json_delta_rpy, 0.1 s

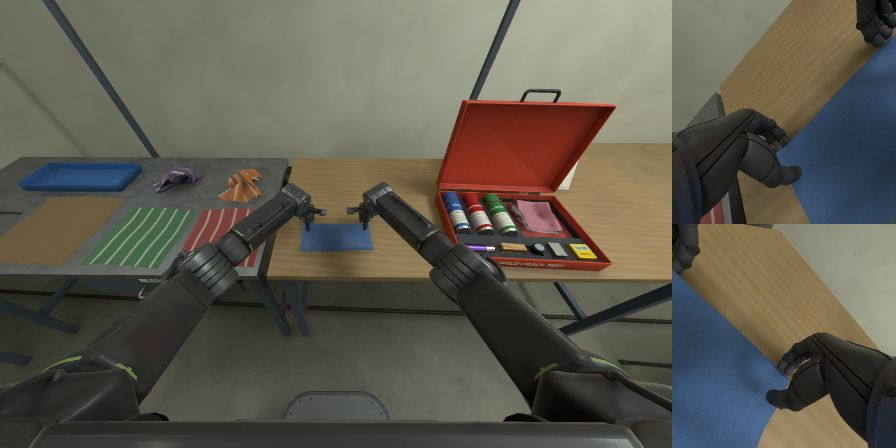R 665 -99 27, -15 -1 -99, 99 8 -15, 30, tips 13 18 105, 18 61 105, 4 60 105, -11 61 103, -23 63 91. L 658 95 27, -15 1 -99, -98 9 15, 30, tips 13 -18 104, 18 -61 105, 3 -61 105, -10 -61 102, -23 -62 92. Base. Head 0 49. Camera 133 0 636, 66 0 -75, 0 -100 0

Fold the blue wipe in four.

{"right": {"position": {"x": 2.8, "y": 0.7, "z": 2.1}, "rotation": {"roll": 0.2, "pitch": -1.1, "yaw": 0.0}}, "left": {"position": {"x": 2.3, "y": 0.0, "z": 2.9}, "rotation": {"roll": -0.1, "pitch": -1.7, "yaw": 0.0}}}
